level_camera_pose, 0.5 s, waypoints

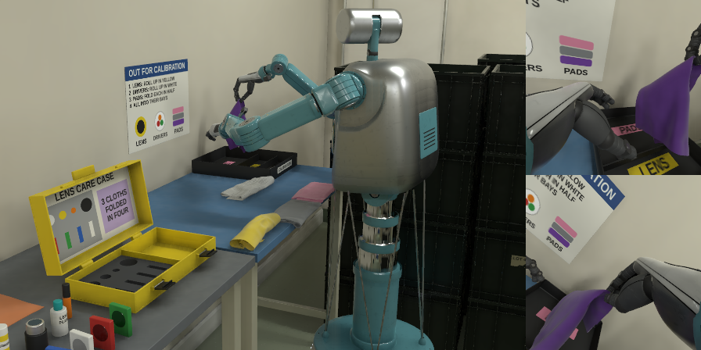R -90 350 2501, -31 94 14, -86 -34 38, 0, tips 16 43 122, 19 58 125, 4 55 124. L -143 486 2368, 28 57 77, 92 8 -39, 90, tips 15 6 124, 21 -99 125, 4 -99 125. Base. Camera 1462, 0 26 97, 100 -1 0
R477588875469594514414466538000t500500500i500500500m500500500 L464622842528557577592508461090t500500500i500500500m500500500 B500500500

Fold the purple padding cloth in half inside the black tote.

R477587875t503521490i501481492m501494496
